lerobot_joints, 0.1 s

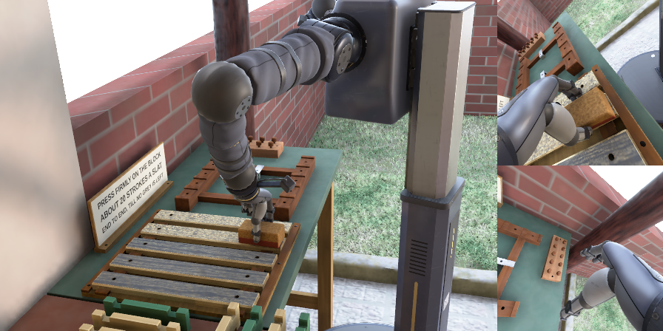R joints 45 70 -36 144 56 -91 61, 408 -252 285, 0 0 -100, 100 0 0, 96, tips 15 -12 123, 21 106 124, 4 106 125, -13 107 122, -28 104 102. L joints 14 93 -77 132 75 -11 -46, 201 271 42, 1 0 -100, -28 96 0, 48, tips 12 -14 124, 24 -76 125, 7 -77 125, -10 -43 56, -22 -42 51. Torso joints 774. Base. Camera -424 1211 691, 52 -76 -39, -83 -55 -5
{"right_j1.pos": 45.0, "right_j2.pos": 69.8, "right_j3.pos": -36.5, "right_j4.pos": 143.7, "right_j5.pos": 56.1, "right_j6.pos": -90.9, "right_j7.pos": 61.4, "right_grip.pos": 100, "right_thumb_x.pos": 14.9, "right_thumb_y.pos": -12.1, "right_thumb_z.pos": 123.1, "right_index_x.pos": 21.1, "right_index_y.pos": 105.7, "right_index_z.pos": 124.2, "right_middle_x.pos": 3.9, "right_middle_y.pos": 106.3, "right_middle_z.pos": 125.3, "right_ring_x.pos": -12.5, "right_ring_y.pos": 106.7, "right_ring_z.pos": 121.6, "right_little_x.pos": -28.2, "right_little_y.pos": 104.4, "right_little_z.pos": 102.2, "left_j1.pos": 13.7, "left_j2.pos": 93.3, "left_j3.pos": -77.5, "left_j4.pos": 132.2, "left_j5.pos": 75.2, "left_j6.pos": -11.1, "left_j7.pos": -46.3, "left_grip.pos": 50, "left_thumb_x.pos": 12.1, "left_thumb_y.pos": -14.2, "left_thumb_z.pos": 123.8, "left_index_x.pos": 23.8, "left_index_y.pos": -76.4, "left_index_z.pos": 125.1, "left_middle_x.pos": 6.8, "left_middle_y.pos": -77.3, "left_middle_z.pos": 124.8, "left_ring_x.pos": -9.9, "left_ring_y.pos": -43.3, "left_ring_z.pos": 55.7, "left_little_x.pos": -21.8, "left_little_y.pos": -42.0, "left_little_z.pos": 50.8, "t1.pos": 774.0, "forward.pos": 0.0, "left.pos": 0.0, "turn_left.pos": 0.0}

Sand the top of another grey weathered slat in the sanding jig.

{"right_j1.pos": 45.1, "right_j2.pos": 69.7, "right_j3.pos": -36.4, "right_j4.pos": 143.8, "right_j5.pos": 56.2, "right_j6.pos": -91.1, "right_j7.pos": 61.5, "right_grip.pos": 100, "right_thumb_x.pos": 14.9, "right_thumb_y.pos": -12.0, "right_thumb_z.pos": 123.1, "right_index_x.pos": 21.1, "right_index_y.pos": 105.6, "right_index_z.pos": 124.3, "right_middle_x.pos": 3.9, "right_middle_y.pos": 106.3, "right_middle_z.pos": 125.3, "right_ring_x.pos": -12.6, "right_ring_y.pos": 106.7, "right_ring_z.pos": 121.6, "right_little_x.pos": -28.2, "right_little_y.pos": 104.3, "right_little_z.pos": 102.2, "left_j1.pos": 13.2, "left_j2.pos": 93.5, "left_j3.pos": -82.4, "left_j4.pos": 134.0, "left_j5.pos": 55.3, "left_j6.pos": -8.5, "left_j7.pos": -29.5, "left_grip.pos": 34, "left_thumb_x.pos": 18.8, "left_thumb_y.pos": -58.2, "left_thumb_z.pos": 109.7, "left_index_x.pos": 21.7, "left_index_y.pos": -55.1, "left_index_z.pos": 120.1, "left_middle_x.pos": 5.9, "left_middle_y.pos": -55.1, "left_middle_z.pos": 117.8, "left_ring_x.pos": -10.0, "left_ring_y.pos": -42.7, "left_ring_z.pos": 55.9, "left_little_x.pos": -21.4, "left_little_y.pos": -41.6, "left_little_z.pos": 51.2, "t1.pos": 773.7, "forward.pos": -0.1, "left.pos": 0.0, "turn_left.pos": 0.0}
